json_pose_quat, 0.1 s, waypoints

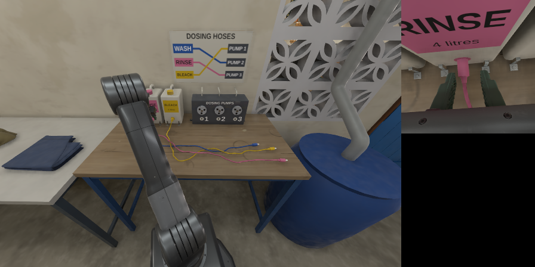R 771 97 77, 52 -15 -84, -28 -96 0, 34. Base. Camera -83 -21 553, 77 -20 -61, -26 -97 0
{"arm": {"position": [0.771, 0.097, 0.077], "rotation": [0.042, 0.949, -0.134, 0.281], "gripper": 0.034}, "base": [0.000, 0.000, 0.000]}

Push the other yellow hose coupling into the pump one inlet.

{"arm": {"position": [0.713, 0.066, 0.104], "rotation": [0.057, 0.941, -0.181, 0.279]}}
